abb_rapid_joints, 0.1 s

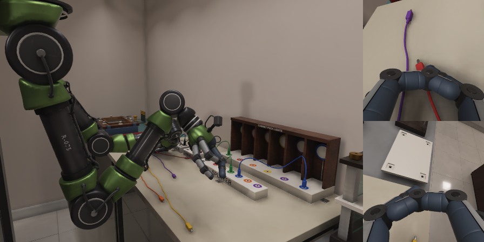R joints 0 6 135 148 102 -57, 445 -389 176, -9 -81 -57, -90 -17 39, 0, tips 0 -11 146, 12 -22 97, -12 24 147. L joints -5 23 78 137 83 -17, 593 349 3, -35 74 -57, 91 13 -39, 0, tips 0 9 144, 12 21 97, -12 -11 143. Torso joints 552. Base. Camera 83 -842 419, 48 86 -19, 87 -49 0
T_ROB_R: MoveAbsJ [-0.4,5.6,135.4,148.0,102.4,-57.0], vmax, fine, tool0;
T_ROB_R: g_MoveTo 0.0;
T_ROB_R: Set_thumb [0.0,-11.2,145.9];
T_ROB_R: Set_index [11.5,-21.7,97.2];
T_ROB_R: Set_middle [-11.5,24.4,146.6];
T_ROB_L: MoveAbsJ [-5.1,23.5,77.5,136.9,82.9,-17.1], vmax, fine, tool0;
T_ROB_L: g_MoveTo 0.0;
T_ROB_L: Set_thumb [0.0,9.5,144.3];
T_ROB_L: Set_index [11.5,21.5,97.3];
T_ROB_L: Set_middle [-11.5,-10.7,143.3];
Set_torso [551.8];
Set_base [0.0,0.0,0.0];

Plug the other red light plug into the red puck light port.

T_ROB_R: MoveAbsJ [-0.4,5.7,135.4,148.0,102.5,-57.0], vmax, fine, tool0;
T_ROB_R: g_MoveTo 0.3;
T_ROB_R: Set_thumb [0.0,-11.6,146.2];
T_ROB_R: Set_index [11.5,-22.0,97.3];
T_ROB_R: Set_middle [-11.5,24.9,146.2];
T_ROB_L: MoveAbsJ [-5.0,23.4,77.4,137.1,82.9,-17.0], vmax, fine, tool0;
T_ROB_L: Set_thumb [0.0,-6.1,136.8];
T_ROB_L: Set_index [11.5,21.7,97.8];
T_ROB_L: Set_middle [-11.5,12.0,130.4];
Set_base [0.0,-0.1,0.0];
